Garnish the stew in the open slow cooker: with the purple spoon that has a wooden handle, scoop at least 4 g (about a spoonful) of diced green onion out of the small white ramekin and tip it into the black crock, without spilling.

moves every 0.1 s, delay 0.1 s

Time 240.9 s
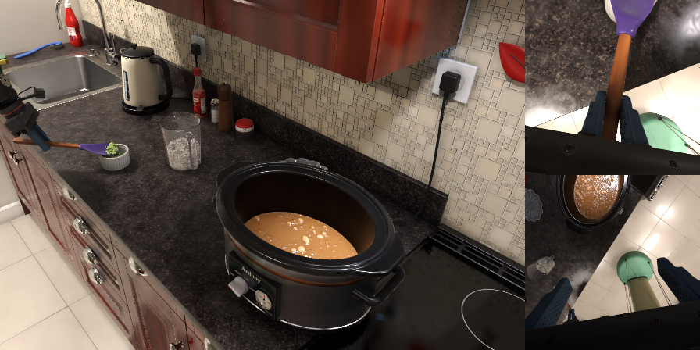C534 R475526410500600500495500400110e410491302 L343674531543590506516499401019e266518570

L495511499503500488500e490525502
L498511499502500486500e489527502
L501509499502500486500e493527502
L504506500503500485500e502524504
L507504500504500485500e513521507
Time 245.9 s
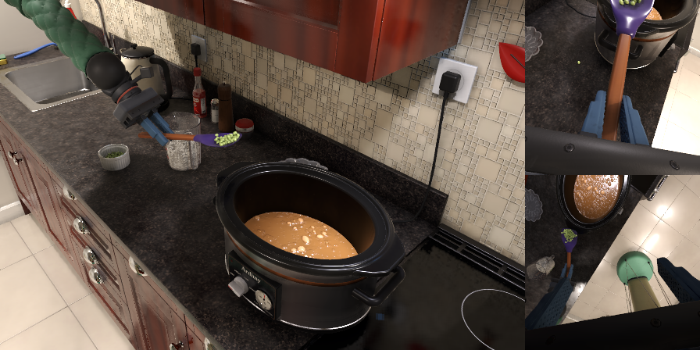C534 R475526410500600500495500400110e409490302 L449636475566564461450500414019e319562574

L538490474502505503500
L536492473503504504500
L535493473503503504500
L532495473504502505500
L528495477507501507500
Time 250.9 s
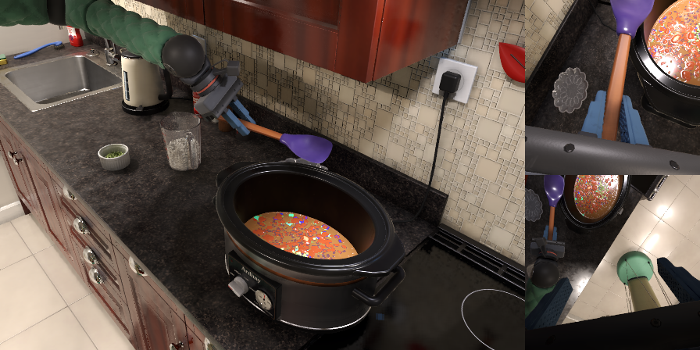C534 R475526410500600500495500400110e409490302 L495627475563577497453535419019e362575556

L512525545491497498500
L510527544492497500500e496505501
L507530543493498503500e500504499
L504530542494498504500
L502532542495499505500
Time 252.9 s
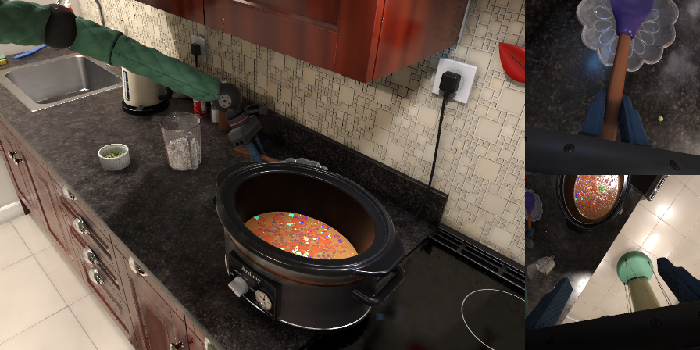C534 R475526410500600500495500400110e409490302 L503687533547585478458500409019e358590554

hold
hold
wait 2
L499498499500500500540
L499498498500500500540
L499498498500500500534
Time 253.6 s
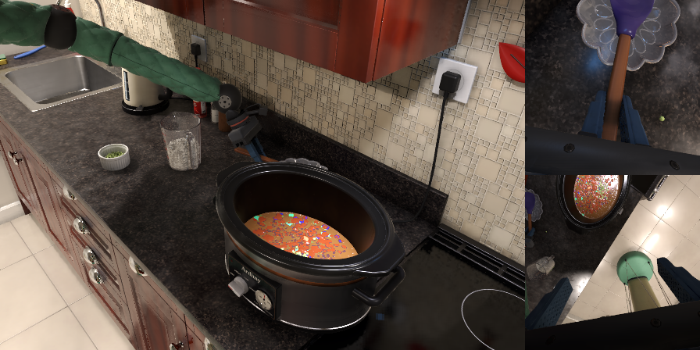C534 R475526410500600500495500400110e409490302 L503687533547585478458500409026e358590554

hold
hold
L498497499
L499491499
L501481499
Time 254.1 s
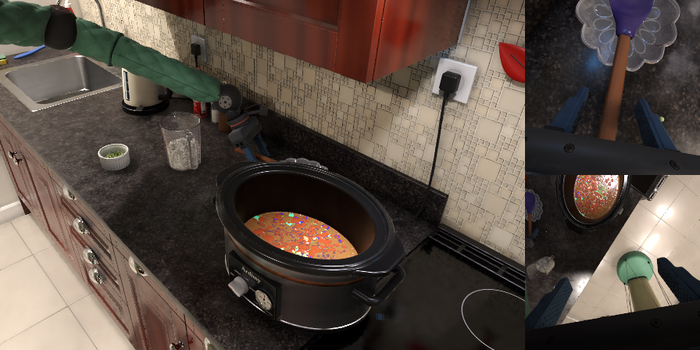C534 R475526410500600500495500400110e409490302 L503687533547585478458500409060e358590554

L501469498
L499460495e505489501
L497455491e503486503
L493455488e500486504
L488458482
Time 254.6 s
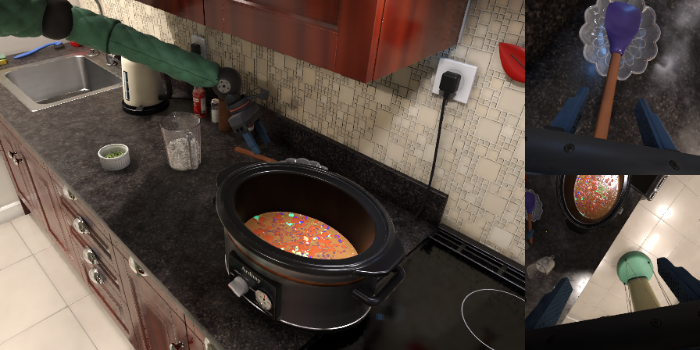C534 R475526410500600500495500400110e409490302 L503672532547585478458500409060e356583557

L480464478
L477474476
L478483479
L484490485
L492495493
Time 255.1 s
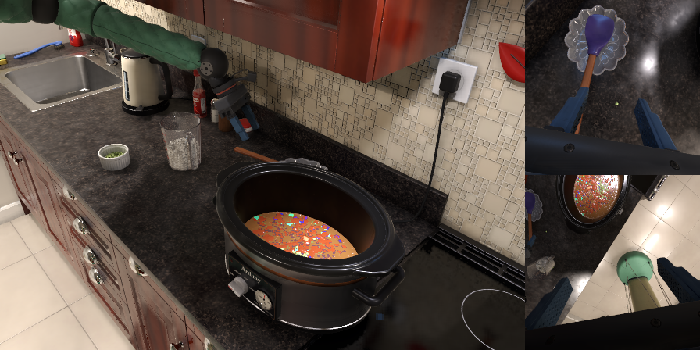C534 R475526410500600500495500400110e409490302 L495657523547585479458500409060e348575563

L497498498
hold
hold
hold
hold
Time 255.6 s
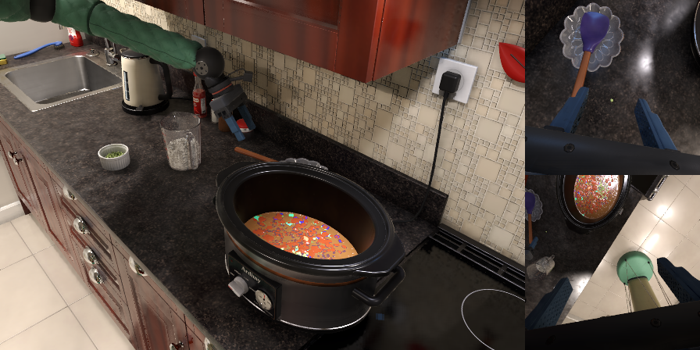C534 R475526410500600500495500400110e409490302 L492656520547585478458500409060e347574564

hold
hold
hold
hold
hold
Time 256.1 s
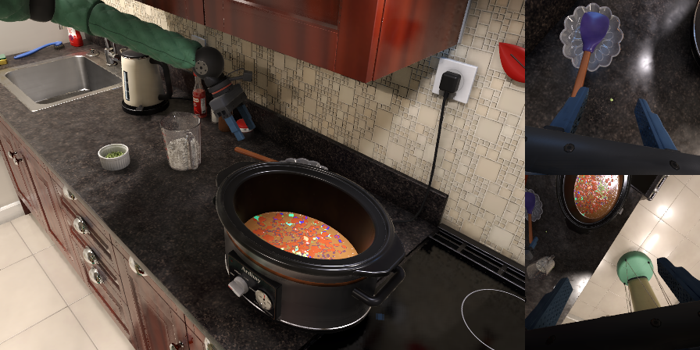C534 R475526410500600500495500400110e409490302 L492656520547585478458500409060e346574564

hold
hold
hold
hold
hold
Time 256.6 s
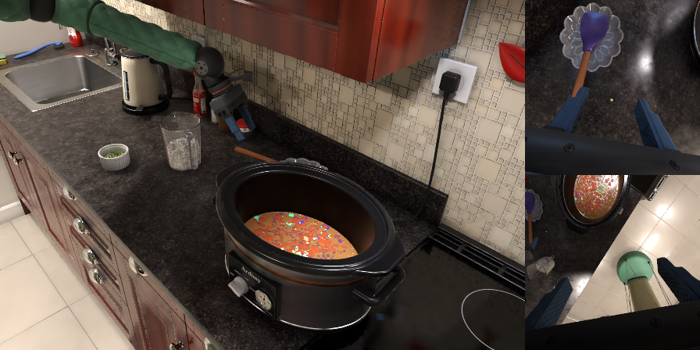C534 R475526410500600500495500400110e409490302 L492656520547585478458500409060e346574564

done
